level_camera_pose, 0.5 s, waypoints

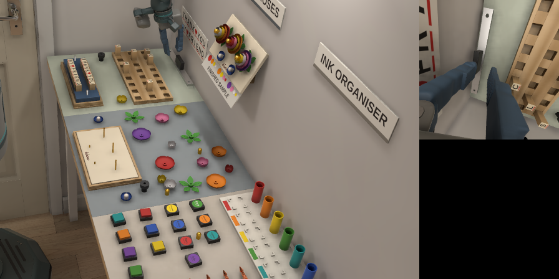R -19 958 1705, 21 97 8, -93 22 -29, 26. Base. Camera 1886, 8 62 78, 99 -13 0
R495740676521597508407522471026 B500500500

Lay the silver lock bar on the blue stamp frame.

R495739679529595512407525526026
